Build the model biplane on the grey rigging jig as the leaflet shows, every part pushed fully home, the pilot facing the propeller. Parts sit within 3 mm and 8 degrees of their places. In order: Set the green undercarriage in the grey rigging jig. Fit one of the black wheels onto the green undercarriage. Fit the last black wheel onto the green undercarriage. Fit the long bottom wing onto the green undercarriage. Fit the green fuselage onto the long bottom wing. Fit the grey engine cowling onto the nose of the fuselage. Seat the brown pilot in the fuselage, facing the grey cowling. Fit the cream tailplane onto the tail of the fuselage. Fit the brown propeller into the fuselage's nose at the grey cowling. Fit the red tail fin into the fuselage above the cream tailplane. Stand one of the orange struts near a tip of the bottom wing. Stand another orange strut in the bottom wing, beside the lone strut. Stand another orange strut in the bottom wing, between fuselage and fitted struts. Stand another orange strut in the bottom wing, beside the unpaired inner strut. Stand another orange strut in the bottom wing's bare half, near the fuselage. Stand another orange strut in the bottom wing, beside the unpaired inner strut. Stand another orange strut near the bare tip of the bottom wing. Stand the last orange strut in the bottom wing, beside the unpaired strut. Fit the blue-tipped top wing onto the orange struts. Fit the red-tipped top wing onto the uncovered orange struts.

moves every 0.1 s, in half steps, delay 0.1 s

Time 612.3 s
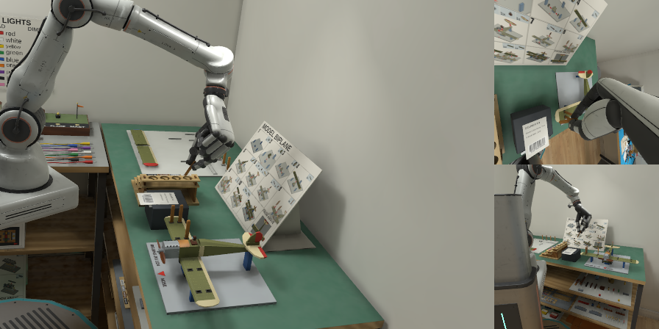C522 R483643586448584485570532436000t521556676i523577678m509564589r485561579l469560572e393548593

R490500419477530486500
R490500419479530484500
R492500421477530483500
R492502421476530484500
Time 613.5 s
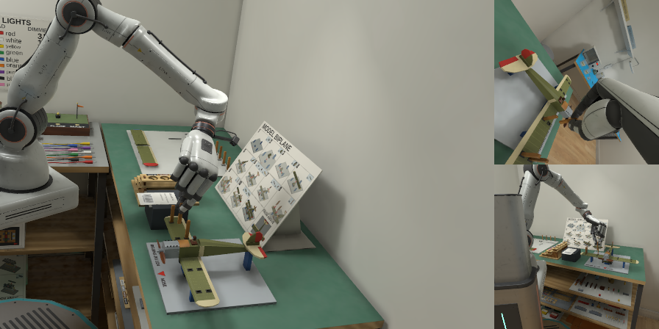C522 R481660548462590478532490406000t521556676i523577678m509564589r485561579l469560572e401551589

R499540501
R499528501
hold
hold
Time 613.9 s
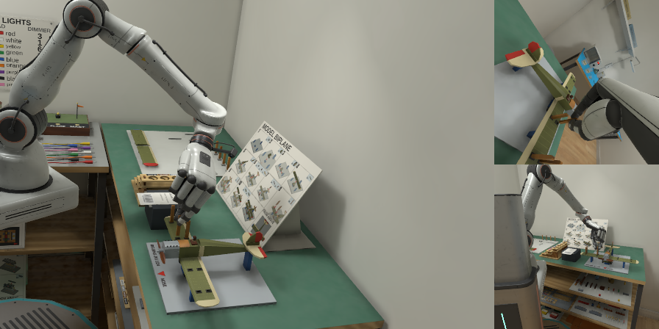C522 R481666548462590477532490406000t521556676i523577678m509564589r485561579l469560572e404553589

hold
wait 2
R499500501
hold
hold
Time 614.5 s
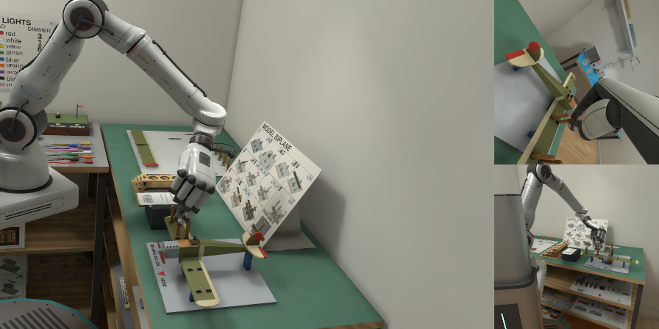C522 R481666548462590477532490406000t521556676i523577678m509564589r485561579l469560572e404553589

R497498500
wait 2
R499502501500500497500
R499506501501500496500
R499504501501500496500
hold
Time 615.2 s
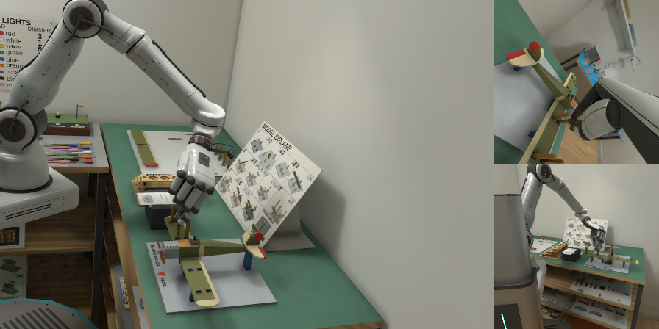C522 R481667549464591478532490406000t521556676i523577678m509564589r485561579l469560572e403552589

hold
R500500500
R500502500
hold
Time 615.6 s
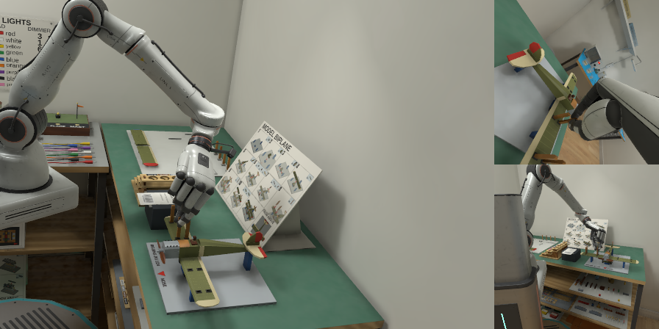C522 R481668549465591478532489406000t521556676i523577678m509564589r485561579l469560572e403552589

hold
R499502501
R500504500
R499504499
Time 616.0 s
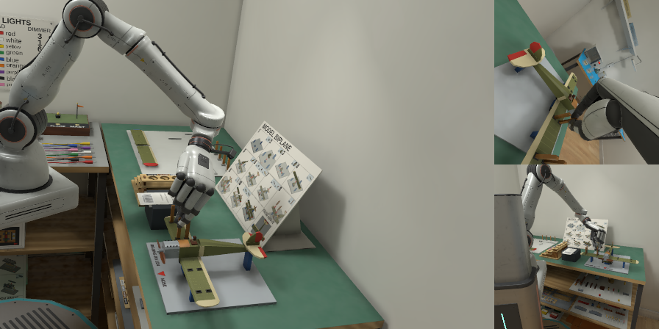C522 R482668549465591478532489406000t521556676i523577678m509564589r485561579l469560572e404553589

R497502500
hold
hold
hold
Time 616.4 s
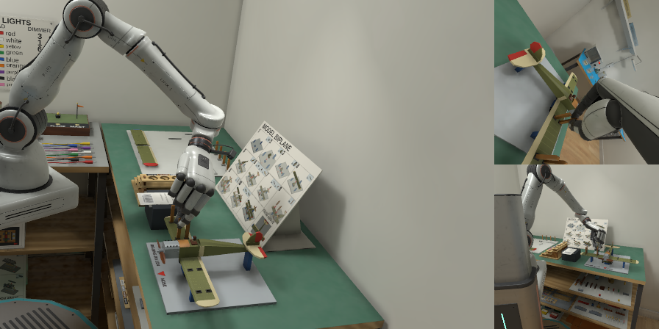C522 R481668549465591478532489406000t521556676i523577678m509564589r485561579l469560572e404553589

hold
hold
R497500500
R497496500
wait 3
R499498499
R499496499
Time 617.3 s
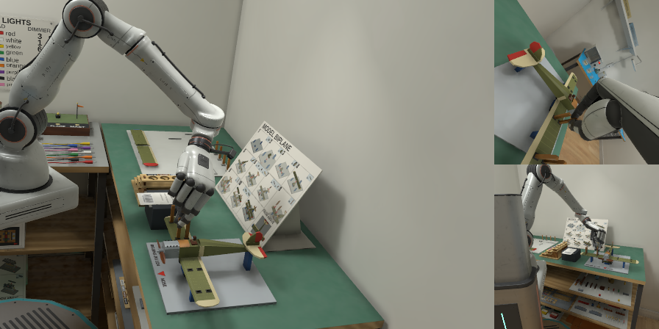C522 R481668549465591478532489406000t521556676i523577678m509564589r485561579l469560572e404553589

hold
R497498500
R497502500
R497504500
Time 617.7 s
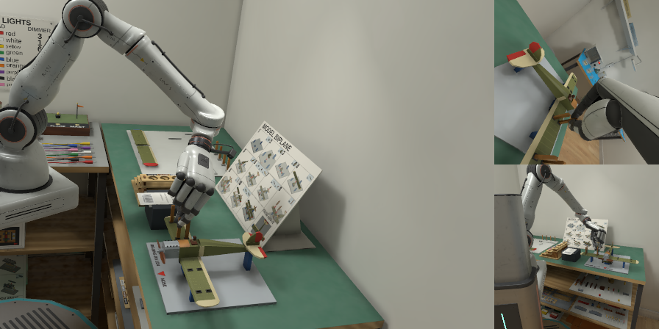C522 R481668548465591478532489406000t521556676i523577678m509564589r485561579l469560572e404552589

R499504501
R499502501
hold
hold
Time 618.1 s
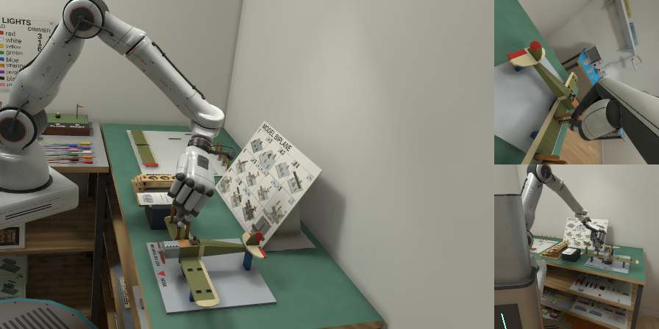C522 R481669548465591478532489406000t521556676i523577678m509564589r485561579l469560572e404553589

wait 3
R499504499
R499508499
R499506501
hold
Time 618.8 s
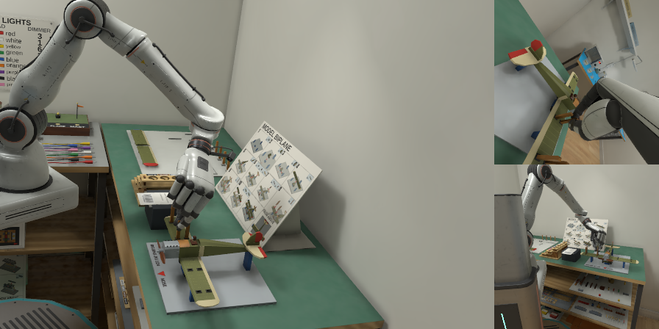C522 R481670548465591478532489406000t521556676i523577678m509564589r485561579l469560572e405553589

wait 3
R497500500
R497502500
hold
hold
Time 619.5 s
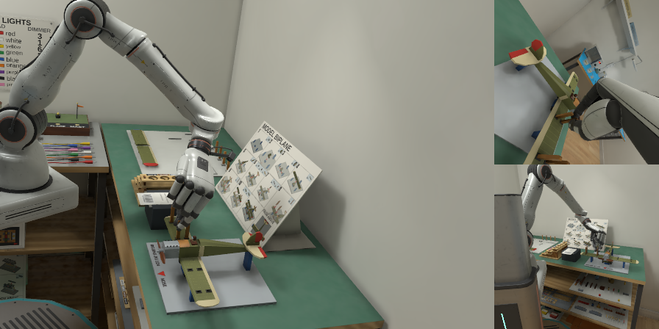C522 R481670548465591478532489406000t521556676i523577678m509564589r485561579l469560572e405553589

Rt504515495
hold
hold
R499498501
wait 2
R499500499
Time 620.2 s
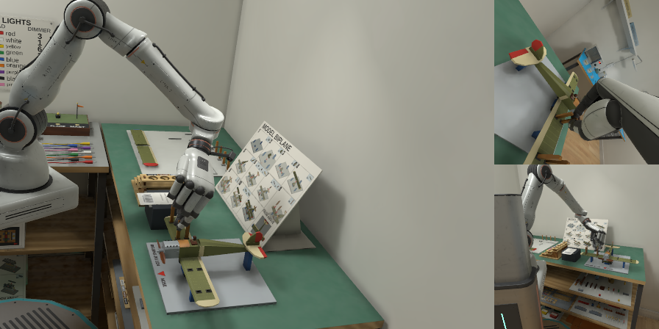C522 R481670549465591478532489406000t522556676i523576678m509564589r485561579l469560572e405553589

Rt502509497i502490496
Rt500502500i500498500
Rt500499500i500501500
Rt501499500i500501500
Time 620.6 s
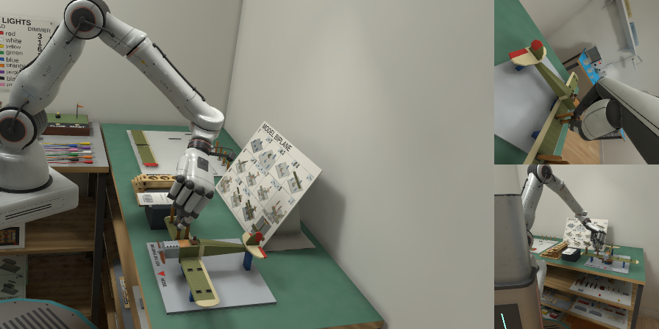C522 R481670548465591478532489406000t521555676i523578678m509564589r485561579l469560572e405553589

Rt501498499i500502499
Rt501498500i500503500r501500500l499500500
Rt500494500i499507500m500498504r501498503l500498503
Rm500499506r501499505l500498505
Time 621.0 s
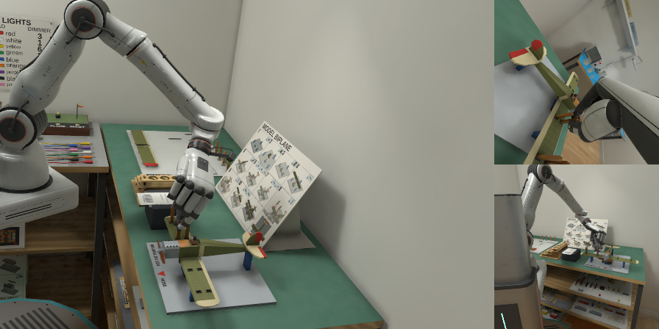C522 R481670548465591478532489406000t522552676i523580678m509564589r486561579l468559572e405553589

Rt499497500m500496508r500496507l501497508
Rm499499509r499498508l501499505
Rr499500505l501501504
Rm500502505r500501505l501500502
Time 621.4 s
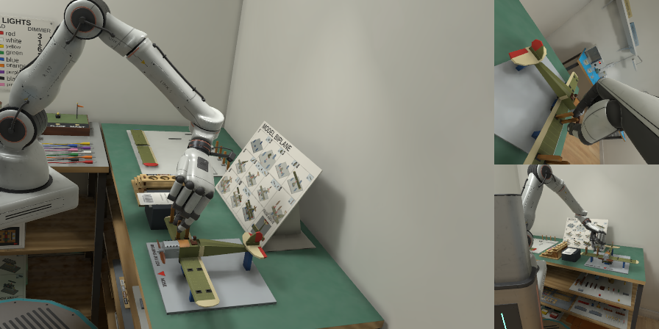C522 R481670548465591478532489406004t521548676i522586678m509560600r486557589l469557580e405553589

Rm500500503r500500503l500500502
Rm500500503r500500503l500499502
Rm500501502r500499502
R499492501l501499501
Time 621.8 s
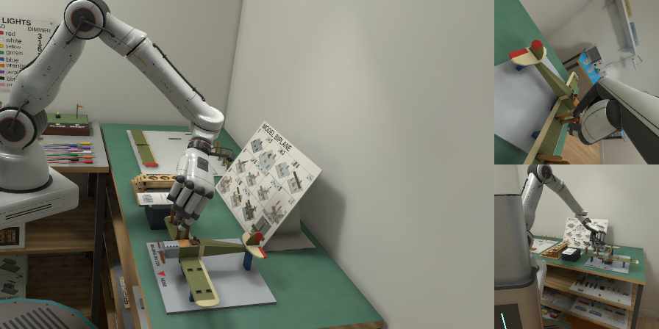C522 R481670548465591478532489406004t521548676i522586678m509561605r486558593l469556583e405553589

R497476500l501499501
R499458504
R499440513503496503500
R501442527508488508500
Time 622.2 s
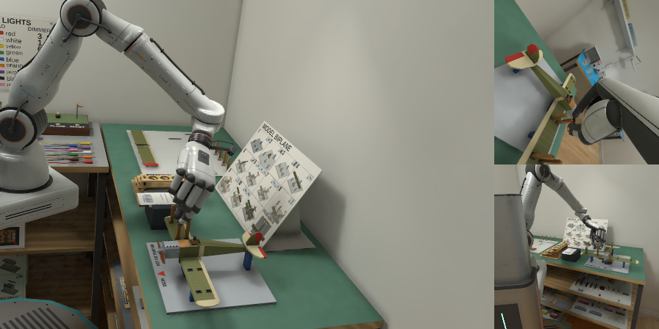C522 R481662550464591478533490406005t521548676i522586678m509562605r486557594l470555584e400551589

R506466548513480513500
R507490564517474517500
R507500569518472518500
R507500566520474517500
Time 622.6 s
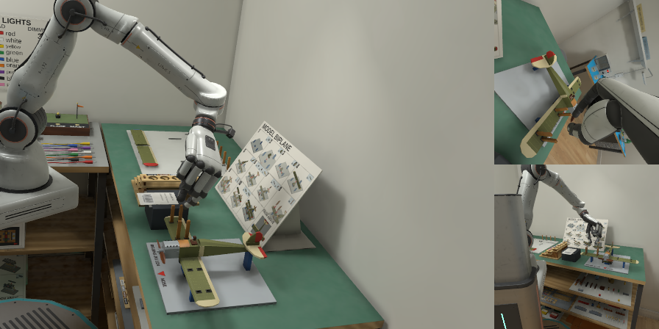C522 R482658562458589481550505413004t521548676i522586678m509562605r486557594l470555584e397550591

R507502566521474516500
R506500565520472514500
R506500568520472514500
R507500569521472516500
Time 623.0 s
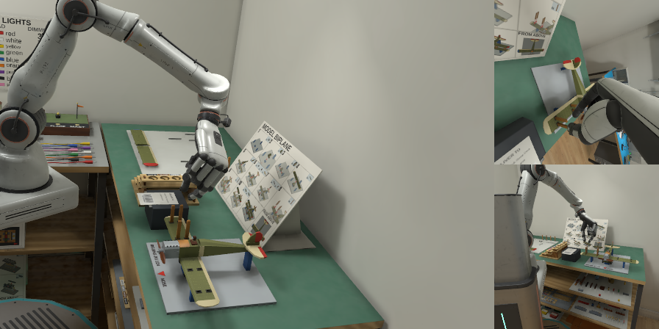C522 R484658577451585483565523428004t521548676i522586678m509562605r486557594l470555584e398550593

R507500569521472516500
R507500569520472514500
R506500568518472513500
R506500571520470511500
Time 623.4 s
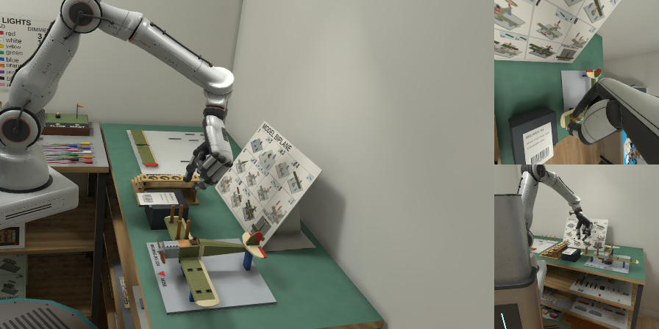C522 R485658593444581483575541448004t521548676i522586678m509562605r486557594l470555584e400551596

R507500569520470509500
R506500571520470509500
R503500571518470507500
R504500572518468507500
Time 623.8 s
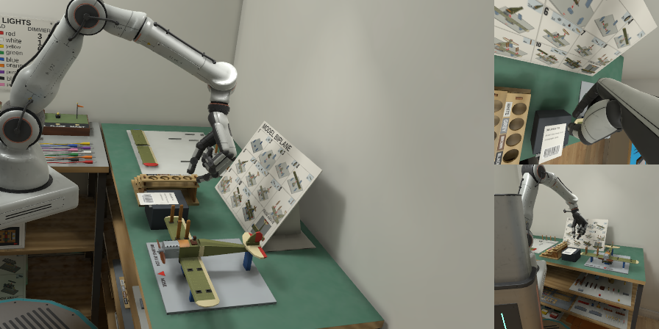C522 R486658608443579480581552473004t521548676i522586678m509562605r486557594l470555584e402552598

R504500569520468506500
R506500571518468504500
R504498569518470504500
R504498569520468503500
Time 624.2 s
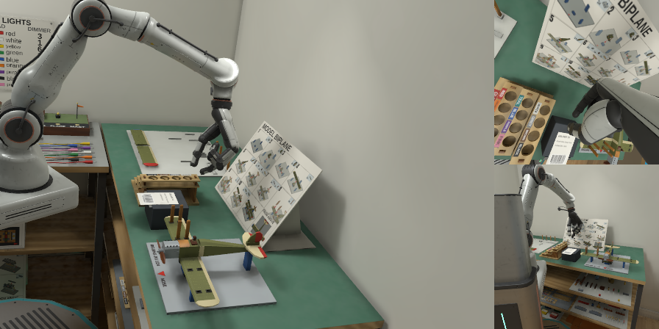C522 R488658624445580475582557501004t521548676i522586678m509562605r486557594l470555584e404554602

R504498569518468501500
R503498571517470500500
R501500572517468500500
R503498571518468499500
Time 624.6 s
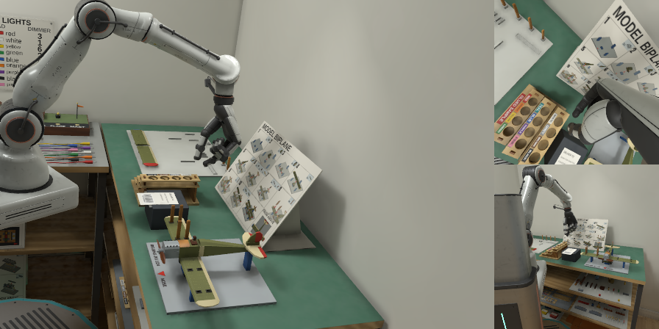C522 R489658639451582471577557528004t521548676i522586678m509562605r486557594l470555584e405556605

R503498571518468499500
R503498571518468496500
R501498572518468496500
R503496571517468494500
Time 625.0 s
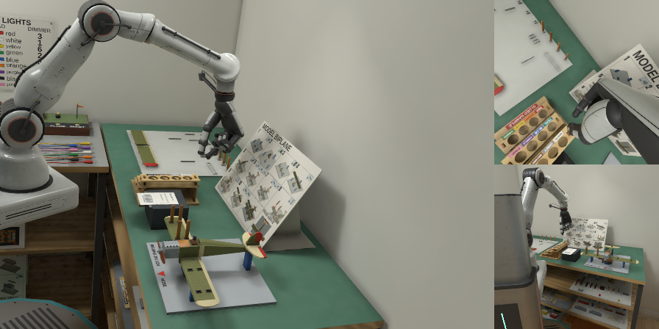C522 R490658655460586470568550554004t521548676i522586678m509562605r486557594l470555584e407557609

R501498572518468493500
R501498572518468493500
R500498571517468492500
R501500572517468489500
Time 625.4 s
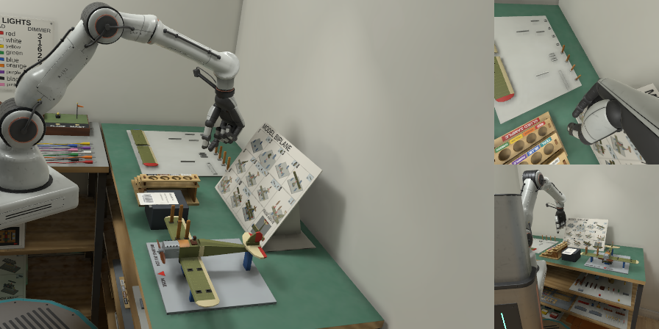C522 R491658671472592471553540575004t521548676i522586678m509562605r486557594l470555584e408560613

R501498572517470489500
R501496572517470489500
R501498572518468487500
R501500572517470486500
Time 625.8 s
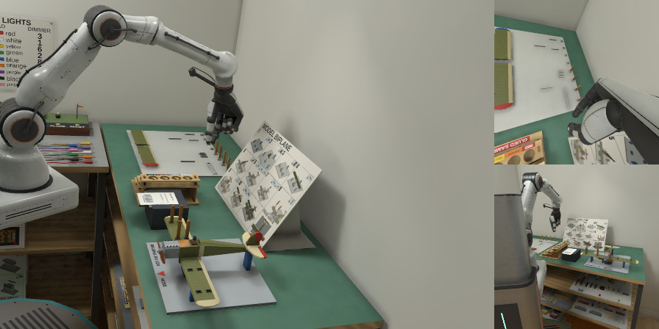C522 R492658688487596477535526590004t521548676i522586678m509562605r486557594l470555584e409562617

R501498572517472486500
R501500575516470484500
R503500574517470483500
R501498575518472482500
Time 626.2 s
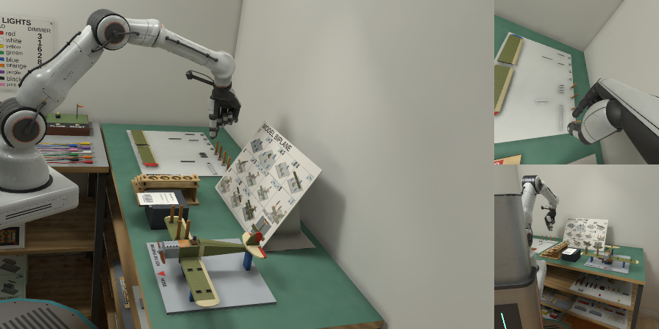C522 R494658705502599486516513598004t521548676i522586678m509562605r486557594l470555584e411565622

R501498575517472480500
R501500575516472479500
R503502576517474477500
R503500576517474477500
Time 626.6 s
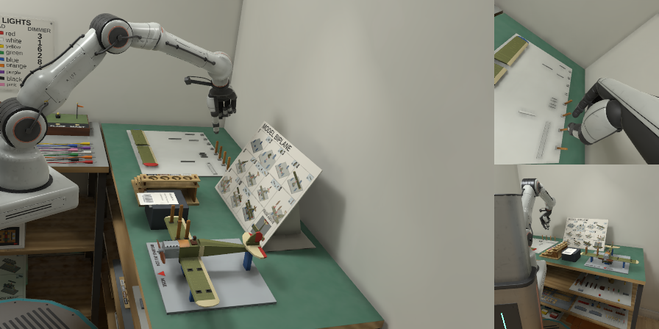C522 R495658723519598499496501600004t521548676i522586678m509562605r486557594l470555584e411569627

R501500575516474479500
R503506574516474479500
R503522568517476480500
R503540557516478482500
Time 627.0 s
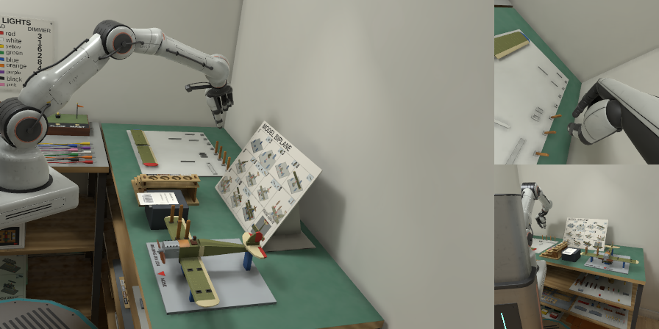C522 R496659740532593514476493597004t521548676i522586678m509562605r486557594l470555584e413574632

R503556540510484487500
R501560521507492493500
R501556507
R500542500
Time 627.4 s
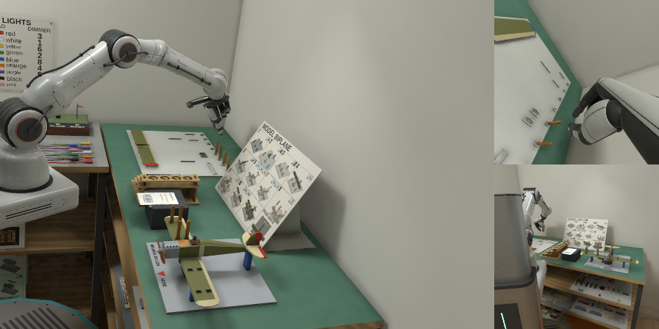C522 R497671746537590521468491594004t521548676i522586678m509562605r486557594l470555584e416581636

R500520497
hold
hold
hold
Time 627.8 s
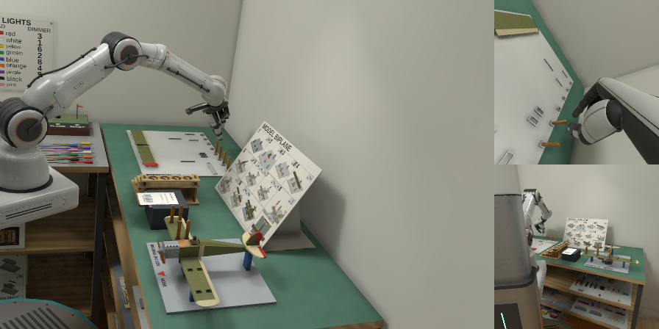C522 R497674746537590522468490594004t521548676i522586678m509562605r486557594l470555584e417581637

hold
hold
R500498497
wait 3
R500510497
R499524496501500501500
R499532499
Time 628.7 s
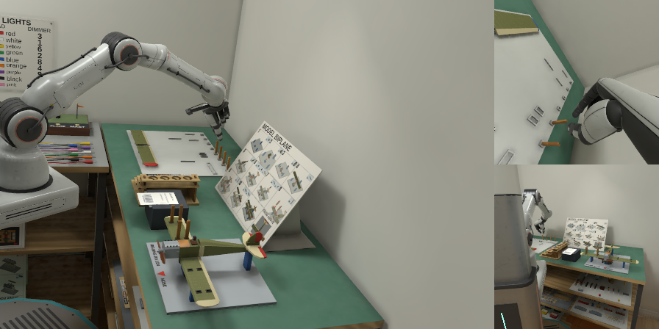C522 R497676746537590522468490594004t521548676i522586678m509562605r486557594l470555584e417583637

R499530499
R499524499
R499518499
hold
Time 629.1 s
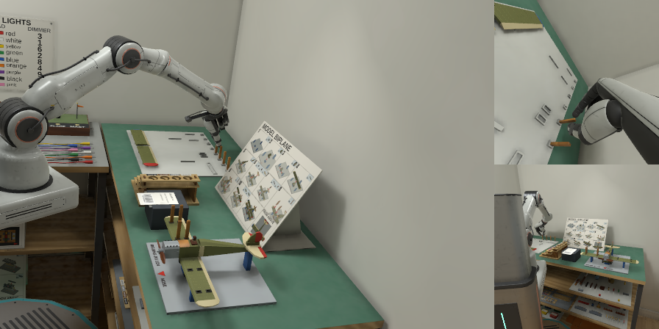C522 R497682746536591522468490594004t521548676i522586678m509562605r486557594l470555584e419585638

hold
hold
Rt500504500i500496500
hold
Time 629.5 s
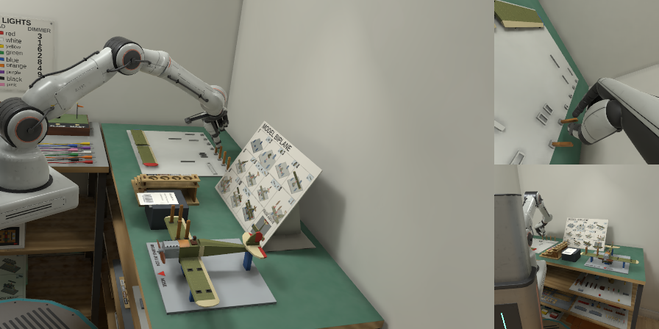C522 R497683746536590522468490594003t521549676i522585678m509562605r486557594l470555584e419585638

Ri500495500
Rt500503500i501495500
Rt500503500i501495500
Rt500503500i501495500
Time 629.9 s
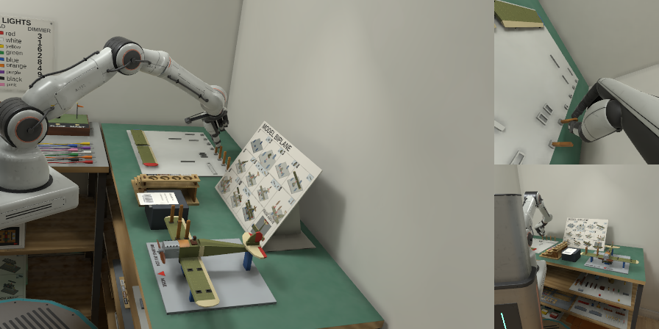C522 R497683746536590522468490594000t521553676i523578678m509562605r486557594l470555584e419585638

Rt500501500
Rt501505499i501494498m500500499r500500499
Rt501512496i501489495m500499495r500500496l501501497
Rt502517494i503485493l501501496
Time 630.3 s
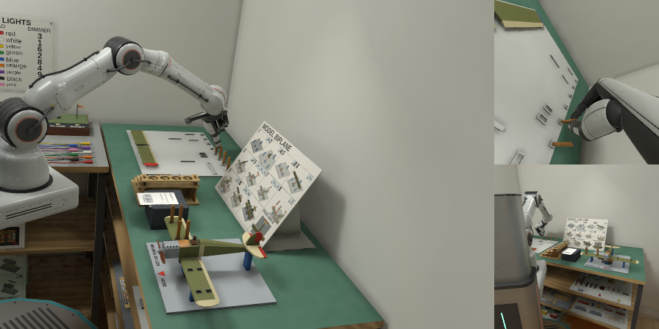C522 R497683746536590522468490594000t521554676i523576678m509562603r486557592l470556583e419585638

Ri503485494m500500495r500500496
Ri503484494m500500495r500500496l501501496
Rm500500496r500500496
Rm500500496r500501496l500501497
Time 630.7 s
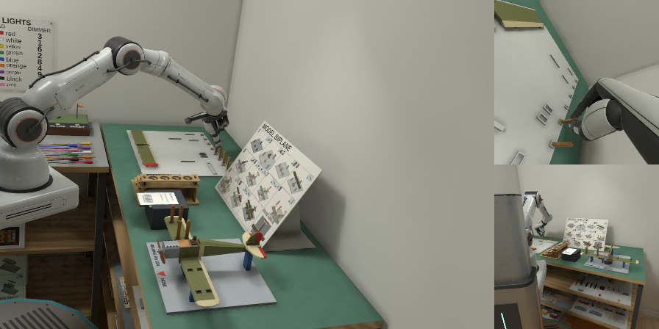C522 R497683746536590522468489594000t522556676i524576678m509562596r486557587l470557578e419585638

Rm500500496r500501496l500501497
R500492497
R500482497m500501496r499501496l500501497
R499462499
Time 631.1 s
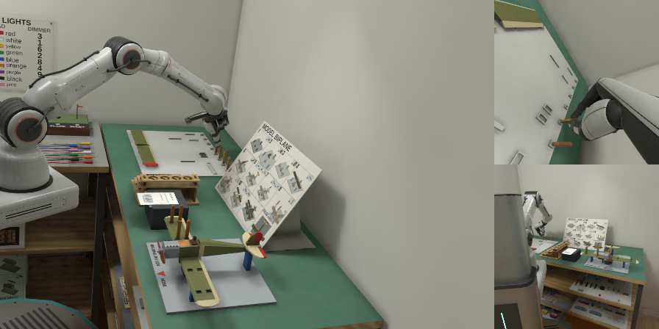C522 R497681746536590522468489594000t522556676i524576678m509562592r486558583l470558574e418584638

R499440499
R497420497m500501498r500502498l500501499
R499404496
R500398483496504504500
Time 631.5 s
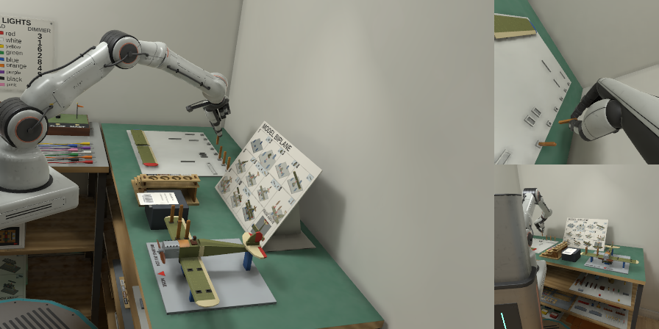C522 R497665746537590523468489594000t521556676i524576678m509564589r486560580l469560573e415578635

R501406459493512510500t503515495r499502499
R501428436491520514500
R502460417489524517500
R503486407486526520500
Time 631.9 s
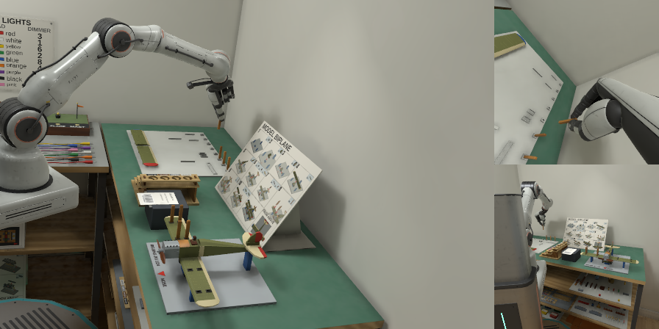C522 R497650733531594513481492598000t521556676i524576678m509564589r485561579l469560572e411569628

R504496402484528521500
R504498402484530521500
R503500404484530521500
R503500404484528518500
